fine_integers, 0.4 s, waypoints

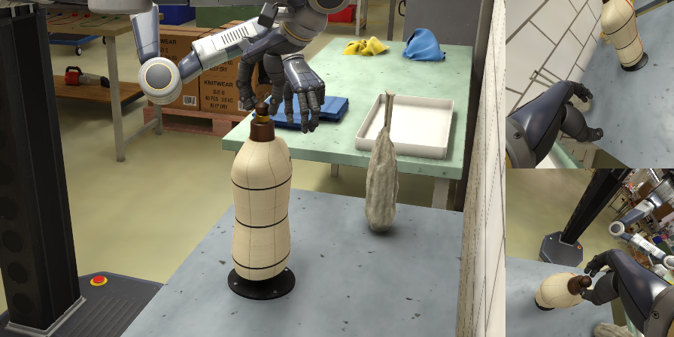R 529 -159 347, -1 1 -100, -91 41 1, 30, tips 15 24 125, 24 69 126, 7 69 125, -10 40 65, -22 39 59. L 511 161 210, 6 -6 -100, -69 71 -9, 66, tips 15 -6 124, 24 -87 126, 6 -87 125, -10 -40 66, -21 -39 60. Base. Camera 844 -1123 659, -30 87 -39, 95 33 0
52892,-15931,34710,17029,-26348,-174,2967,1503,2434,12470,2425,6892,12562,665,6909,12511,-995,3988,6550,-2156,3943,5933,51057,16051,21028,-11676,28729,-1213,6618,1498,-615,12433,2398,-8732,12564,639,-8736,12517,-956,-4005,6583,-2101,-3946,5952,0,0,0

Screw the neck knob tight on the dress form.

52907,-15988,34613,17013,-26336,-49,1951,1503,3034,12470,2325,6292,12562,665,6409,12511,-998,4029,6586,-2097,3958,5850,51059,16034,21013,-11679,28738,-1220,6639,1505,-615,12433,2410,-8772,12567,626,-8795,12518,-960,-3996,6580,-2079,-3953,5954,4,2,-1
